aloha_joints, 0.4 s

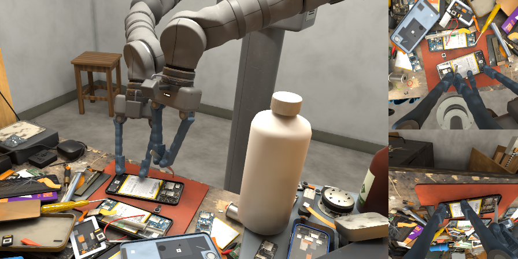R joints 66 4 -77 50 74 -70 44, 727 20 32, 39 17 -91, -41 91 0, 36. L joints 90 12 -116 58 112 -68 -118, 715 99 83, 25 0 -97, -9 -100 -3, 1. Camera 1162 446 455, -75 -47 -47, -55 83 6
[1.570, 0.204, -2.031, 1.006, 1.948, -1.188, -2.059, 0.01, 1.150, 0.070, -1.344, 0.878, 1.286, -1.223, 0.764, 0.29]

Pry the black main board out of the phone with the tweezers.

[1.556, 0.188, -2.024, 0.971, 1.971, -1.211, -2.078, 0.00, 1.148, 0.069, -1.345, 0.873, 1.285, -1.220, 0.761, 0.29]
